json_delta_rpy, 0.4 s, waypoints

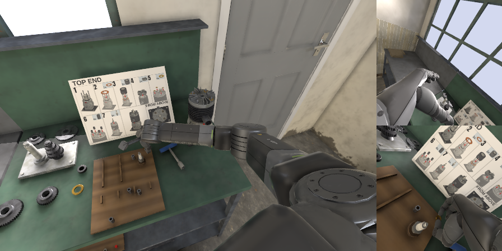R 565 -157 839, 0 0 -100, 100 -2 0, 4, tips 18 33 107, 19 59 108, 7 44 65, -10 42 58, -22 41 52. L 281 353 1431, 71 -55 -43, -63 -78 -3, 96, tips 15 12 123, 21 -106 124, 4 -106 125, -13 -107 122, -28 -104 102. Base. Head -34 45. Camera 58 -44 1473, 58 -39 -71, -55 -83 0

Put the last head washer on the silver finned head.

{"right": {"position": {"x": -18.9, "y": -83.7, "z": 119.4}, "rotation": {"roll": -0.1, "pitch": 0.4, "yaw": -26.0}, "grip": 0.00, "thumb": {"thumb_x": 0.2, "thumb_y": 3.2, "thumb_z": -2.2}, "index": {"index_x": 0.4, "index_y": -4.7, "index_z": -2.3}, "middle": {"middle_x": 0.0, "middle_y": 0.2, "middle_z": 0.0}, "ring": {"ring_x": -0.1, "ring_y": 0.2, "ring_z": -0.2}, "little": {"little_x": 0.2, "little_y": 0.0, "little_z": -0.2}}, "left": {"position": {"x": -0.2, "y": -0.3, "z": 0.1}}, "head": {"pan": 0.1, "tilt": 0.0}}
